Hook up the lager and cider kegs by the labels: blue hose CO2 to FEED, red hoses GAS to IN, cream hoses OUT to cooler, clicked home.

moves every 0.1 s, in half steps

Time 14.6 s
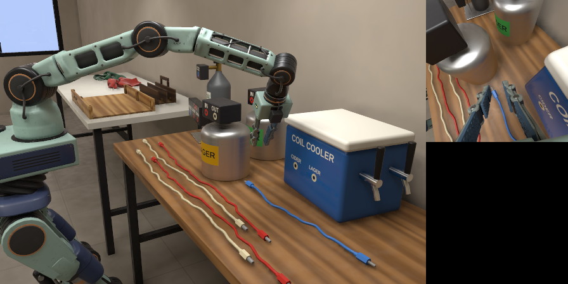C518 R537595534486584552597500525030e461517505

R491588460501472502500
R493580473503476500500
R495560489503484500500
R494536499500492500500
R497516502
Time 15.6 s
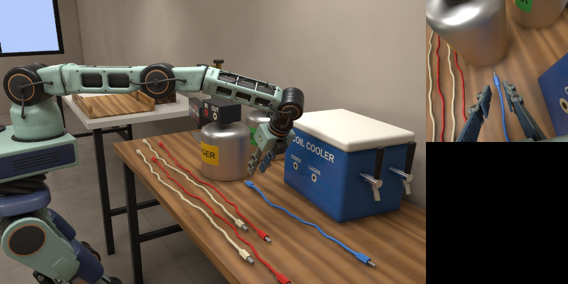C518 R534614528477583550590500543030e465541502

R495524513501498502500
R489538523
R486548525501498502500
R486544525
R490542517
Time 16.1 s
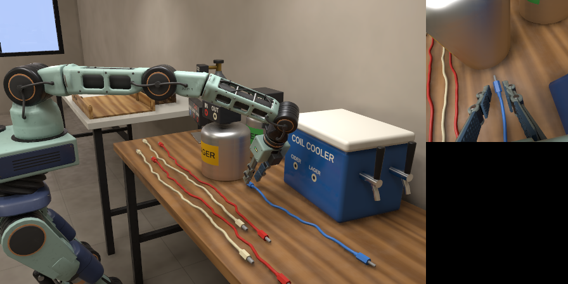C518 R531625534475583550590501544030e465542505

R495530511
R497524507
R498512504
hold
hold
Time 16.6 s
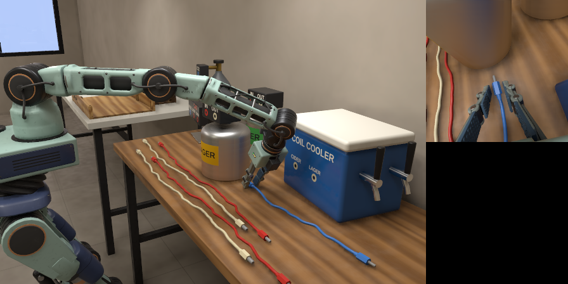C518 R531629535475583550590500544030e465543506

hold
R502500499502500499470
hold
R500500500500500500500
hold
hold
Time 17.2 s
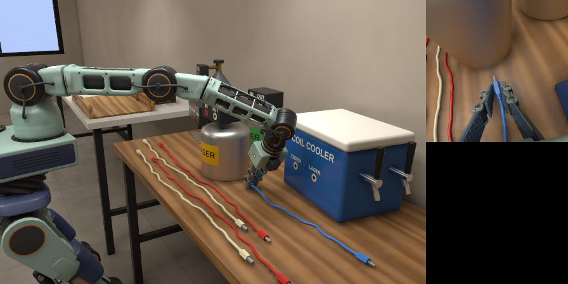C518 R531629535475583551590500544017e465543505

hold
hold
hold
R500486500500502500500
R501466502500504500500
R504438502500510500500
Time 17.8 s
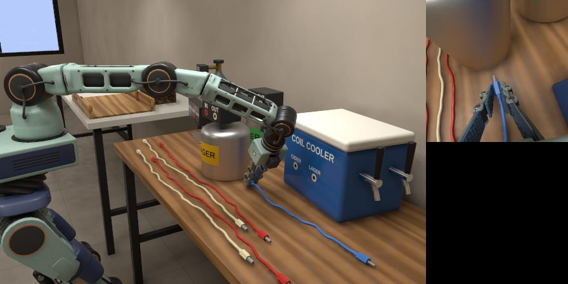C518 R531627535476583551590500543017e465539505

R507416507500516500500
R517398517500522500500
R524390527500526500500
R530388535501530502500
R529392543501530502500
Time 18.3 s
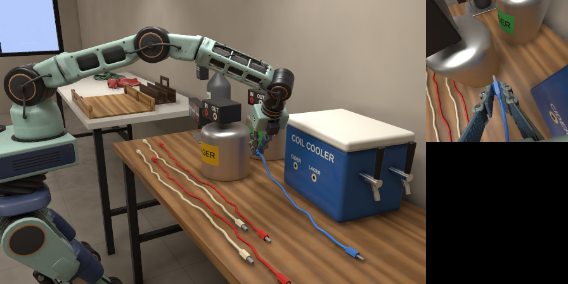C518 R535602540486583555597500525017e461516507

R525398556500526500500
R520408569502522499500
R510426586502516499500
R500442600502510499500
R489458609
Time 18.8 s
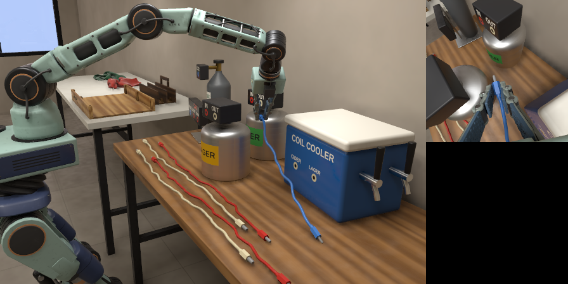C518 R540576561498582557600500504017e455503517

R478470614500500500500
R469482611500494500500
R459488611500490500500
R451494606502488499500
R444500604502486499500
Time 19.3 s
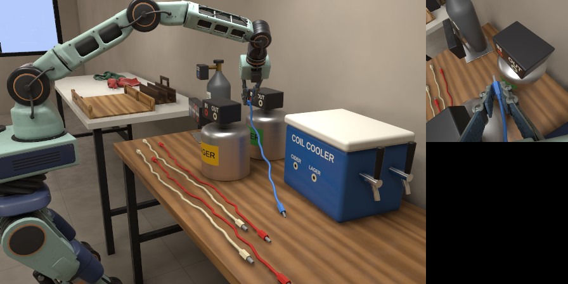C518 R530571591494582557599500510017e450499531

R435508598500486500500
R429516590501490502500
R416522579503494500500
R410530567503498500500
R401536558503504500500
